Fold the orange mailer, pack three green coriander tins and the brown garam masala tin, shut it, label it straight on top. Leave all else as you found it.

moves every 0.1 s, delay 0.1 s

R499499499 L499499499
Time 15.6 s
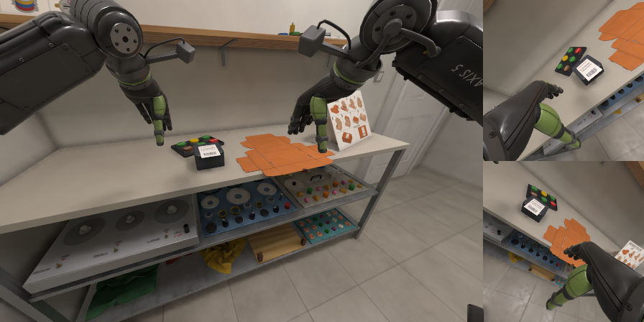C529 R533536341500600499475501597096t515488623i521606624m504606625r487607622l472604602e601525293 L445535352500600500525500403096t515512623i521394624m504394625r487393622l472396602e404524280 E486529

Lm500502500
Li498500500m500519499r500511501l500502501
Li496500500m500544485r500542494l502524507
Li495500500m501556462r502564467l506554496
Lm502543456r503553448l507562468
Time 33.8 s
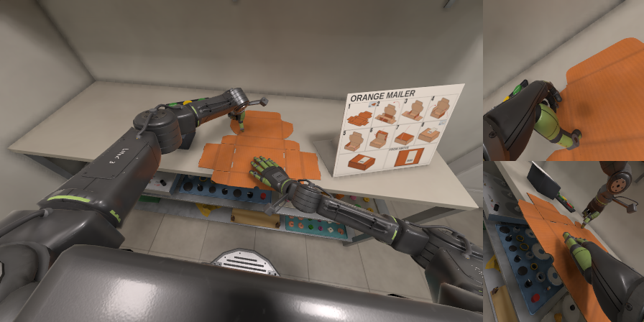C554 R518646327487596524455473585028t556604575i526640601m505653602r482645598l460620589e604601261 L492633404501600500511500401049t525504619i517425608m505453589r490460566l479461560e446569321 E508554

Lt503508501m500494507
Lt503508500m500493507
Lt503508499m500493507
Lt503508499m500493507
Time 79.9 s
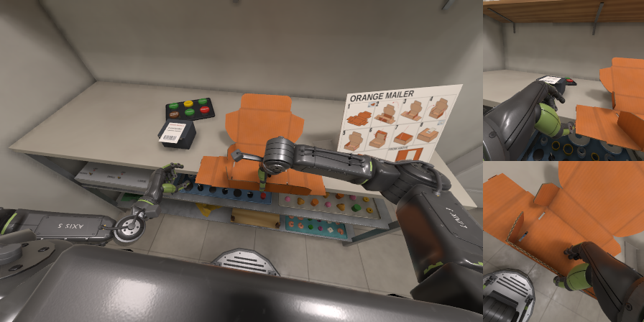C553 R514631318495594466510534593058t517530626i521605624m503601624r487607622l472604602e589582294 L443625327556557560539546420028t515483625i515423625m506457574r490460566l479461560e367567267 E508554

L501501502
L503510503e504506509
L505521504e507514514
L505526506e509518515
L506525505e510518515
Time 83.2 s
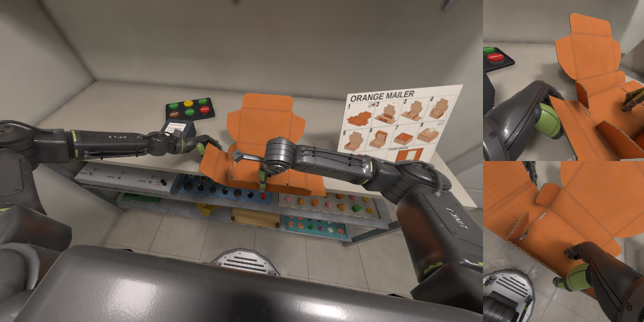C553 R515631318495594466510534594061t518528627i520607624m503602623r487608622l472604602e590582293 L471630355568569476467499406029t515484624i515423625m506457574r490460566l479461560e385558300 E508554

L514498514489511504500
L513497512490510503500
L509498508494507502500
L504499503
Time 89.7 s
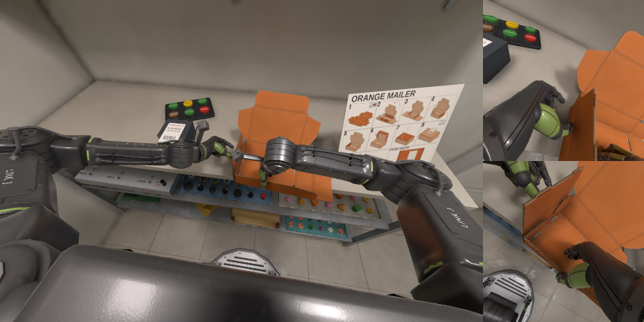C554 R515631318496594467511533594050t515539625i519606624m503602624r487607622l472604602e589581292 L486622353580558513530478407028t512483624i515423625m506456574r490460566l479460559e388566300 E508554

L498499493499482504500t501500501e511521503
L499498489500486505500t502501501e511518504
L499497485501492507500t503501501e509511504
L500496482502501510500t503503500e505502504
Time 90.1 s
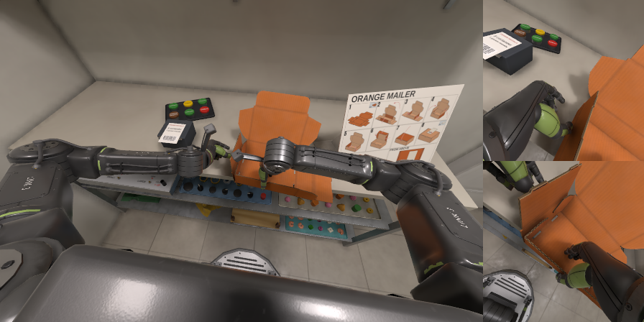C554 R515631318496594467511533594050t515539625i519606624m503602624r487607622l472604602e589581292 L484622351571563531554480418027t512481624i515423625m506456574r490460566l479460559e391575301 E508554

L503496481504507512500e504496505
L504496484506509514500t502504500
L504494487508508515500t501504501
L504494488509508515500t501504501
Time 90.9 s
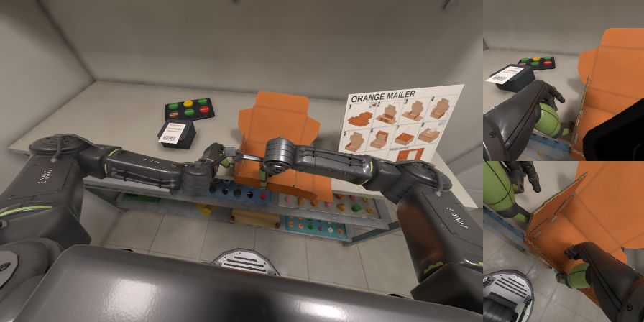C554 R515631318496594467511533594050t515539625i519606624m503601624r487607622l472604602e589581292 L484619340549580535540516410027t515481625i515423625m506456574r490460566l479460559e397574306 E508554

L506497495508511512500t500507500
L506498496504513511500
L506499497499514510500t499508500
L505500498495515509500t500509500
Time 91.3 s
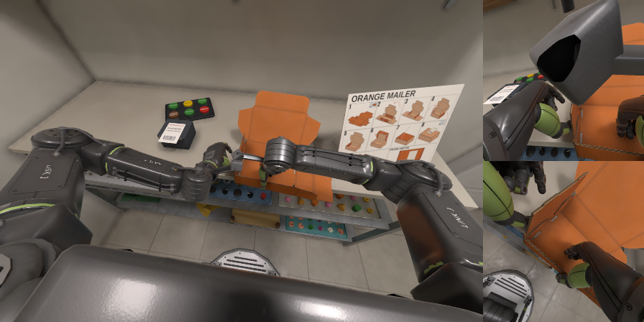C554 R515631318496594467511533594050t515538625i519606624m503601624r487607622l472604602e589581292 L486618339540584537520531407026t516480624i515423625m506456574r490460566l479460559e398571308 E508554

L506501499493516508500t499509500
L505501499493516508500t500510501
L505502499492515508500e499478502
L505501499490513508500t500508501
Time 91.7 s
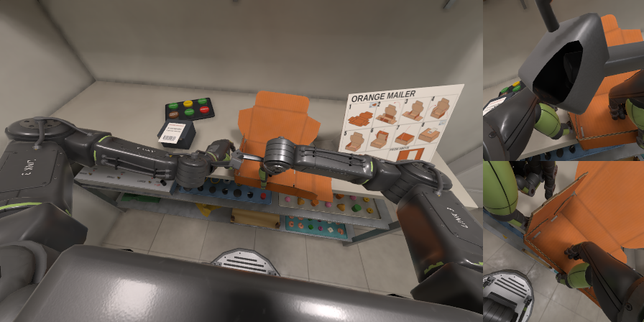C554 R515631318496594467511533594050t515538625i519606624m503601624r487607622l472604602e589581292 L488618339535591521494525403028t515483624i515423625m506456574r490460566l479460559e395563308 E508554

L504499501489511508500
L502498501486508509500t501501500
L501498501485505509500t502499500
L502497500484503509500t502497499
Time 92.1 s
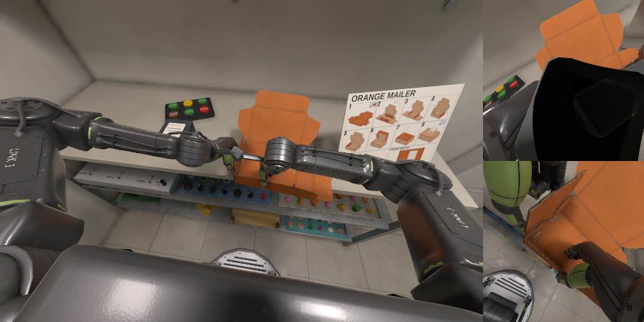C554 R515631318496594467511533594050t515538625i519606624m503601624r487607622l472604602e589581292 L489619338525597500476506403036t514490625i515422625m506456574r490460566l479460559e397553310 E508554

L502498500484503509500t501495499i500501500
L501498500484504509500t500495500
L501499500486507508500
L500499500492512505500
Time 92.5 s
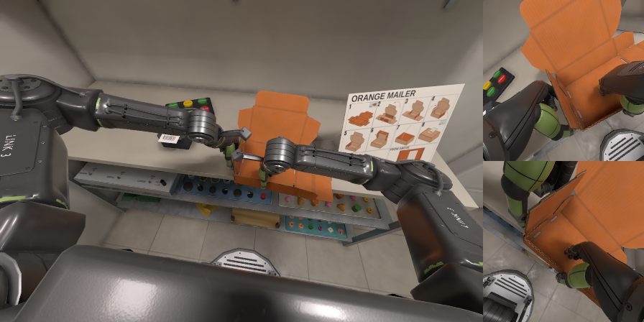C554 R515631318496594467511533594050t515538625i519606624m503601624r487607622l472604602e589581292 L489618338512596476472480406031t516486624i515422625m506456574r490460566l479460559e403545313 E508554

L499499500498516503500e502496501
L498499499501518502500
L499499499501519502500
L499499499501519502500
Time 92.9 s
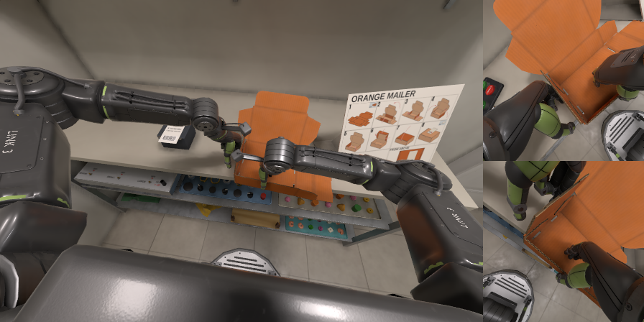C554 R515631318496594467511533594050t515538625i519606624m503601624r487607622l472604602e589581292 L488618338500595469454472416029t515484625i515423625m506456574r490460566l479460559e405544314 E508554

L499499499501519501500i501501501
L500500498500520501500
L500500498500520501500
L500500497501520501500i502501500e504501502
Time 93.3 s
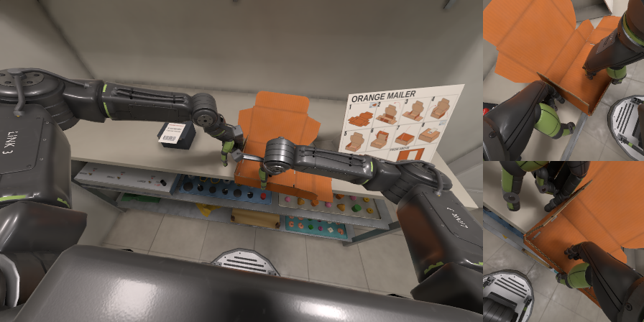C554 R515631318496594467511533594050t515538625i519606624m503601624r487607622l472604602e589581292 L486618339489595471433472431029t515484625i514423626m506456574r490460566l479460559e405545314 E508554

L500501496502518500500
L500502495506513494500
L500503494509508489500
L499504494510505486500i503497500
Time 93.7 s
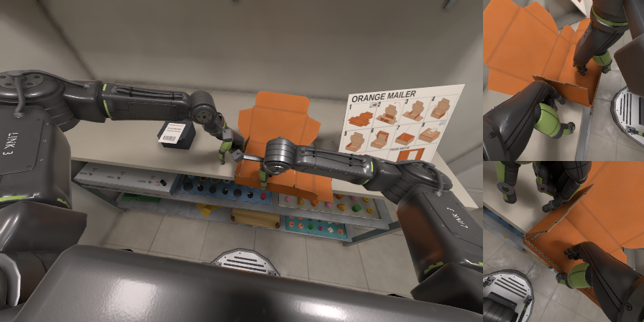C554 R515631318496594467511533594050t515538625i519605624m503601624r487607622l472604602e589581292 L485618339486597479418477448028t515484625i514426625m506456574r490460566l479460559e403546313 E508554

L499505494511504485500
L500505494511504485500i502495500
L503505492509506487500
L510506490505511493500
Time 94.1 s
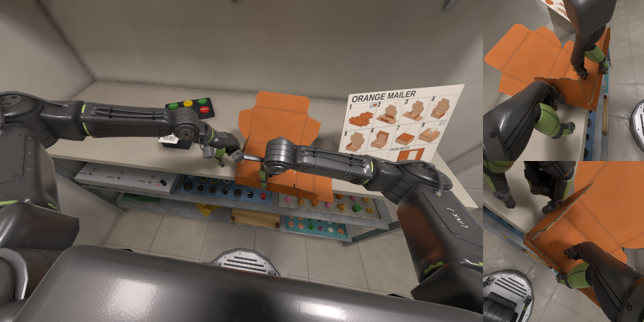C554 R515631318496594467512533594050t514538625i519605624m503601624r487607622l472604602e589581292 L485620339505600496413503451028t515484625i516426625m506456574r490460566l479460559e393552306 E508554

L515507489502515500500i502495501e511498510
L516507490501518504500i502494501
L512506493501519506500
L508506493501519507500
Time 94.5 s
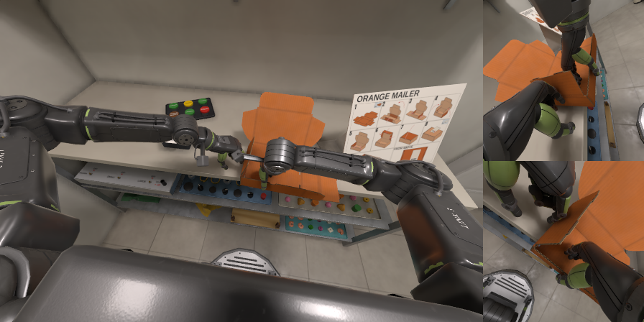C554 R515631318496594467511533594051t514537625i519605624m503600624r487607622l472604602e590581292 L489622337509600500406509468029t515484625i515424625m506456574r490460566l479460559e394552308 E508554

L506505494501516506500
L505503495500510504500i502494500
hold
Li501494500
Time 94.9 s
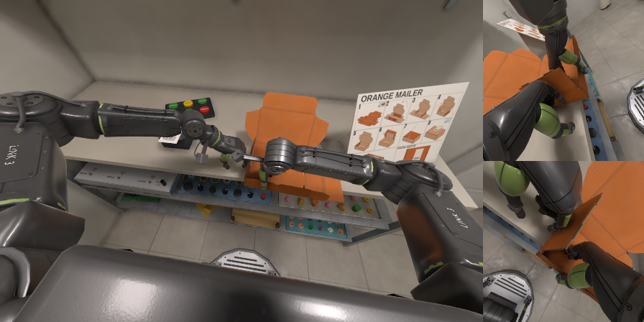C554 R515631318496594467512533594050t514537625i519605624m503600624r487607622l472604602e589581292 L490624336503600501401503488029t515484625i516424626m506456574r490460566l479460559e398553310 E508554

Li501494500
L504501497500501501500t500501500i501492500
L508501498500504502500
L512502500500506504500i500492500
L514502501500506505500
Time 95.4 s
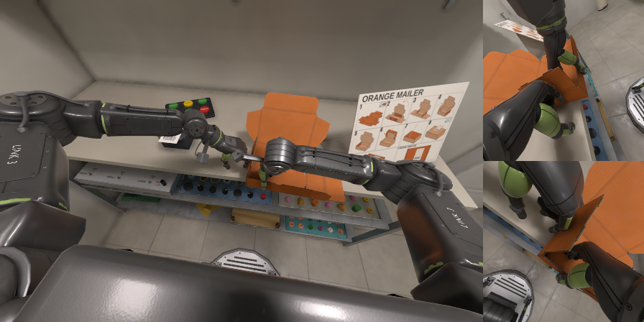C554 R515631318496594467512533594050t515538625i519605624m503600624r487607622l472604602e590581292 L491624336502600501400502491030t515484625i516422625m506456574r490460566l479460559e400553311 E508554

L514502501500506504500
L514502501500506504500
L513502501500506504500i499496500
L513502502500506504500i499497500
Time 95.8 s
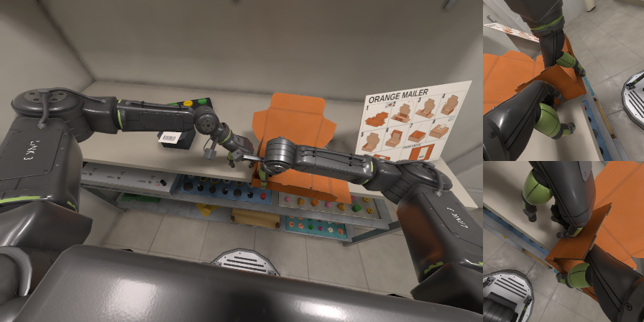C554 R515631318496594467512533594048t515540625i519605624m503600624r487607622l472604602e589581292 L496625337497600501400497500032t515485625i516419626m506456574r490460566l479460559e407553315 E508554

L510502501501504504500i499498500
hold
Li500498499
Li500499499
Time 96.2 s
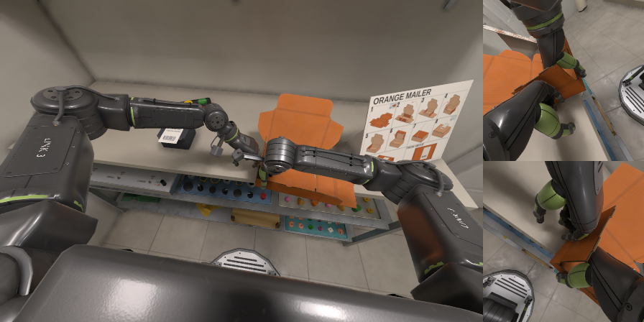C554 R515631318495594467512533594048t515540625i519605624m503600624r487607622l472604602e589581292 L499625338494600502400494506031t515485625i515420626m506456574r490460566l479460559e411554317 E508554

R500499499500500500500 L500499499500500500500
hold
hold
hold
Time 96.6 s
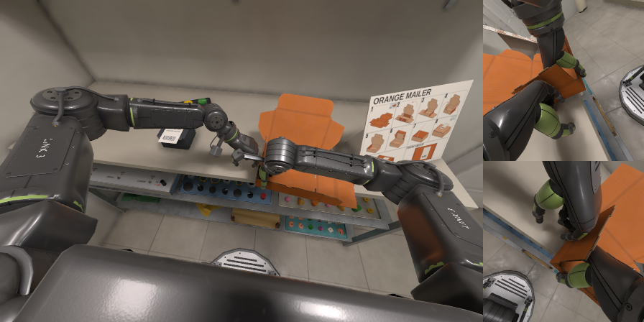C554 R515631318495594467512533594048t515540625i519605624m503600625r487607622l472604602e589581292 L499626339494600501400494506031t515485625i515421625m506456574r490460566l479460559e411554317 E508554

hold
L509500499500503503500i500499500
L516501501500506505500
L518502502500506506500
Ri501500500 L517503501500506506500
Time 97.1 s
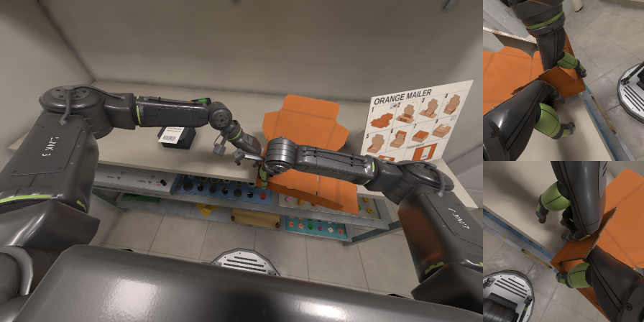C554 R516631318495594467513533593048t516539625i518605624m503601625r487607622l472604602e590581292 L501626340491600502401491510029t515485625i515425625m506456574r490460566l479460559e415554319 E508554

L516503500501506507500i500491500
L515503498502505510500i500489500
L512505496503504515500i500487500
L509506495503502518500i500487500e540484507
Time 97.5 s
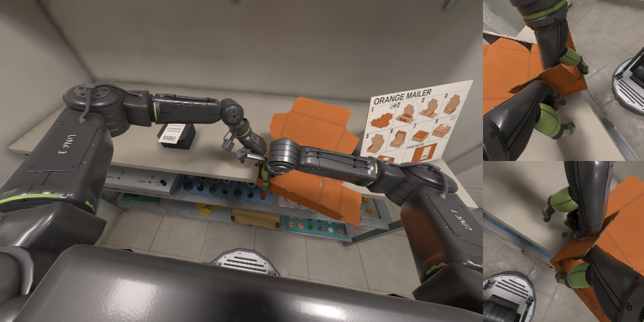C554 R517631318492594468516533593049t517538625i516604624m504600625r487607622l472604602e591582291 L504627342483598504403483517027t515485625i515428625m506456574r490460566l479460559e423554321 E508554

L508506493503501514500i500487500e532487505
L508503492502501509500
hold
L509501491
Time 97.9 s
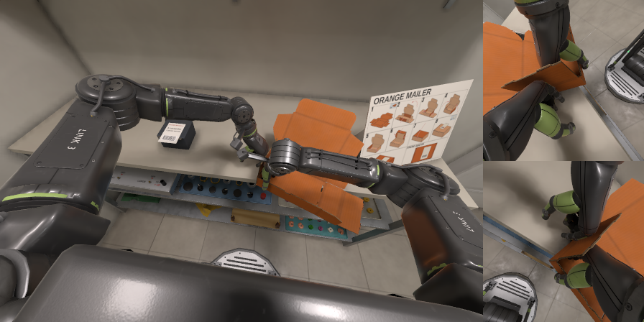C554 R517631318491595469517532593050t518537626i516605624m504599624r487606622l472604602e592582290 L503628343471596505406470517032t515485625i515419626m506456574r490460566l479460559e429551323 E508554

Lt500494500i501501500
Ri502500500 Li501504500
Lt500494500i501505500
Lt499495500i500505500
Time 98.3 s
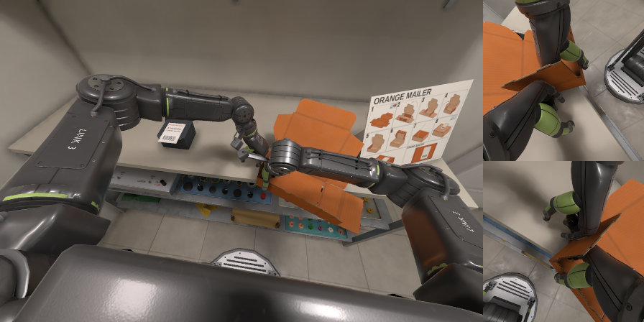C554 R517631318490595469517532593050t518537626i516604624m504599624r487606622l472604602e592582290 L504628343471596505406471517026t515480625i515422626m506456574r490460566l479460559e430551323 E508554

Lt500496500i500506500
Lt500496500i500506500
Lt500495500i500506500
Ri501500500m500502500 Lt500495500i500506500
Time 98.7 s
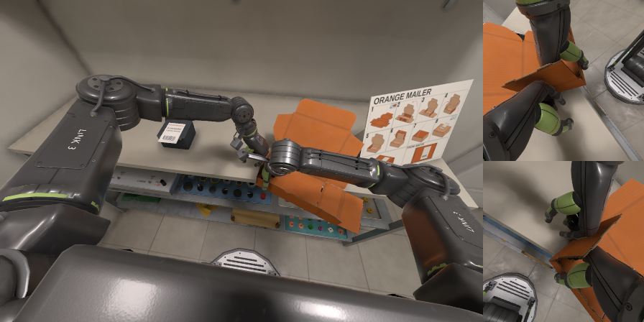C554 R517631318491595469517532593050t518537626i517604624m504599624r487606622l472604602e592582290 L504628343471596505406471518018t515475625i515428626m506456574r490460566l479460559e429551323 E508554

Lt500495500i500507500
Lt500495500i500507500
Lt500495500i500507500
Lt500495500i501507500
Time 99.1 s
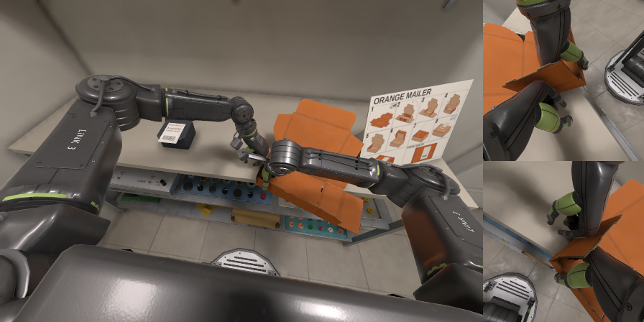C554 R517631318491595469517532593050t518537626i517604624m504599624r487606622l472604602e592582290 L504628343472596505406471518009t515469625i515435626m506456574r490460566l479460559e429551323 E508554

Lt500495500i501508500
Lt500494499i501508499
Lt500494499i501508499
Lt500495499i501507499
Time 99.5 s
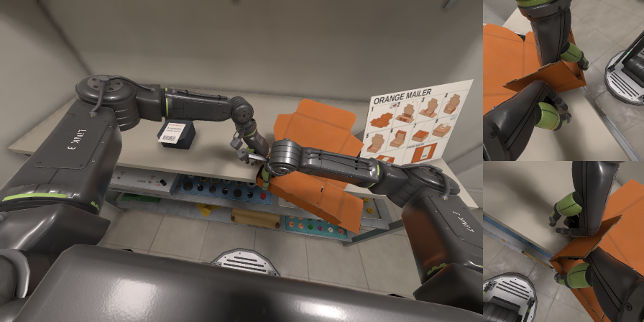C554 R517631318491595469517532593049t518537626i517604624m504599624r487606622l472604602e592582290 L504628343472596505406472518000t515463624i516443626m506456574r490460566l479460559e429551323 E508554

Lt500497500
Lt499497501i500504500
Lt499497500
Lt500493497i501509497m500500499
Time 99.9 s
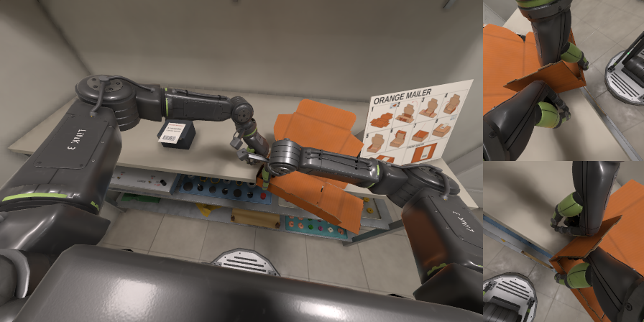C554 R517631318491595469517532593049t518537626i517604624m504599624r487606622l472604602e592582290 L504628343472596505406472518000t515460625i516446626m506456574r490460566l479460559e429551323 E508554

Lt502482492i504521491m500500497r500500498l500500498
Lt503479491i505524490r500500497
Lt502488496i503514495m500500497l501500497
Lt501498499i501504499m500500497r500500497
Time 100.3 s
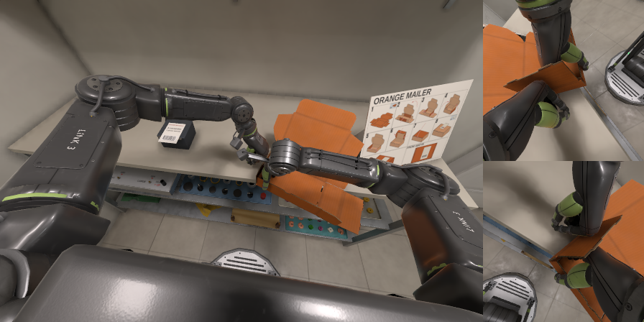C554 R517631318491595469517532593049t518537626i517604624m504599624r487606622l472604602e592582290 L504628343472596505406472518000t514458624i517449625m506456572r490460564l479460557e429551323 E508554

L506504492t501498499i501501499m500500497r500500497l500500498
L505504491503502509500t500498499m500500497r500499498
L505504492t500495498i500503499m500500499l500499499
L504505492t500496499i499501500
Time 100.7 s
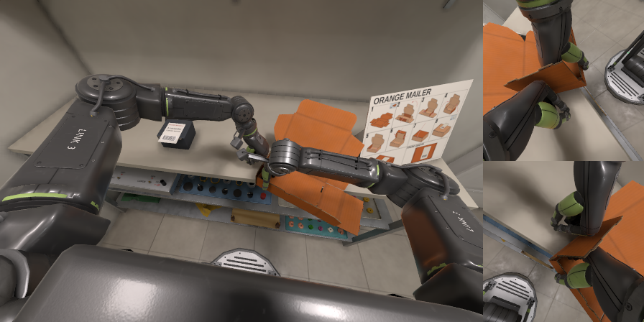C554 R517631318491595469517532593049t517537626i517604624m504599624r487606622l472604602e592582290 L504627343471596505406471518000t515461624i518450625m506456568r491460561l479460555e429551323 E508554

L504506492503501509500t500496499m500500502r499500501l500500501
L503506492t500495498i500503499
L504506492502502509500t501496498m500500501
L505504492502502508500m500500499r500499499
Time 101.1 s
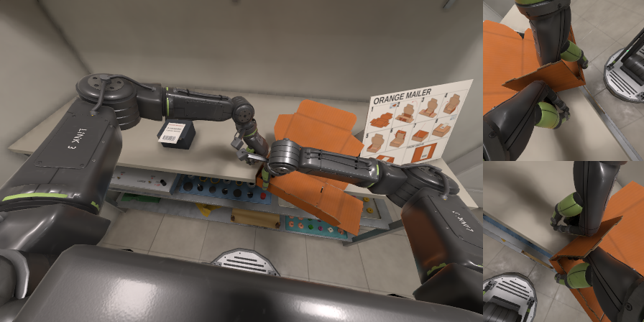C554 R517631318491595469516532593049t517537626i516604624m504599624r487606622l472604602e591582290 L503628343469595505407469517000t514459624i517448626m506456570r490460562l478460556e430551323 E508554

Lt501496499l501500499
hold
Rr500501500
hold
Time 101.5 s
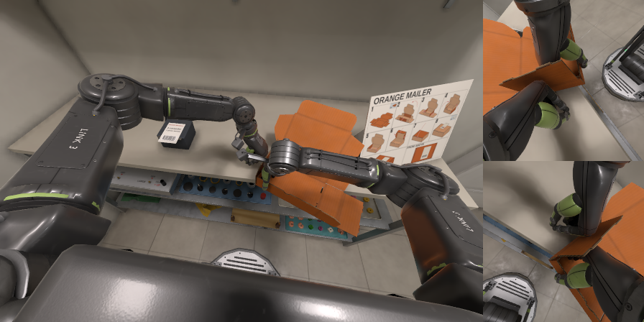C554 R517631318491595469516532593049t517537626i516604624m504599624r487606622l472604602e591582290 L503628343468595505407467517000t514459624i517448626m506456569r490459561l479460555e430551323 E508554

hold
Ri501500500 Li501504499
hold
hold
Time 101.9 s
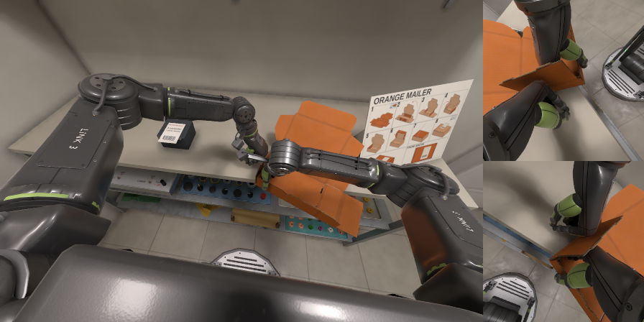C554 R517631318491595469516532593049t517537626i516603624m504599624r487605622l472604602e591582290 L503628343468595505407467517000t514459624i517448626m506456568r490459561l479460555e431551323 E508554

hold
hold
hold
Li500503499
hold
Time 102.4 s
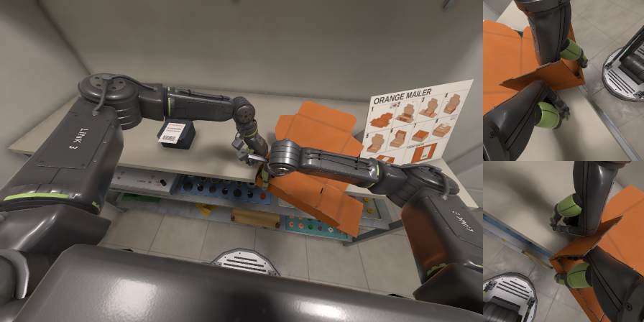C554 R517631317491595469516532593049t517537626i516603624m504599624r487605622l472604602e591582290 L503628343468595505407467517000t514459624i518448626m506456568r490459561l479460555e431551323 E508554

hold
Lt501497499
hold
hold
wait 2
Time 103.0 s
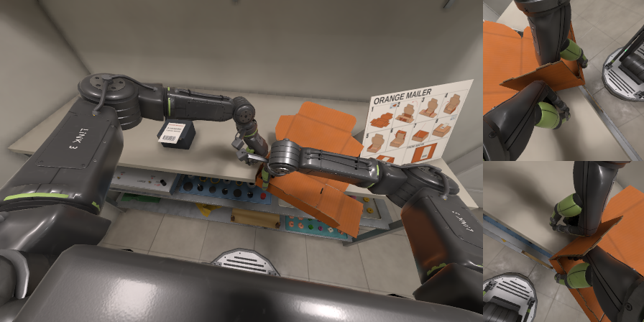C554 R517631318491595469516532593049t518537626i516603624m504599624r487605622l472604602e591582290 L503628343468595505407467517000t514460624i518449626m506456568r490459561l479460555e431551323 E508554

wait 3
L506502492502502505500
L505501492501502499500
L504500492500502492500i501501499
L502498493499502489500
